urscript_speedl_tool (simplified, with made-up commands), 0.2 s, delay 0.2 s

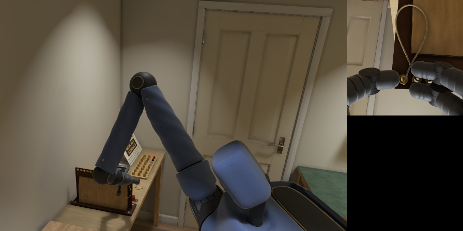R -197 851 1252, 15 59 80, -98 0 18, 13, tips 0 -18 159, 15 17 160, -15 17 160. Base. Camera 1073, 2 33 94, 100 -7 0

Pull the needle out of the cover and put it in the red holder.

speedl(in_tool([-0.012, 0.002, -0.020, 0.00, 0.33, 0.00]), a=5)
rq_move(234)
set_thumb([0.000, 0.000, 0.000])
set_index([0.000, 0.000, 0.000])
set_middle([0.000, 0.000, 0.000])
set_base([0.000, 0.000, 0.00])
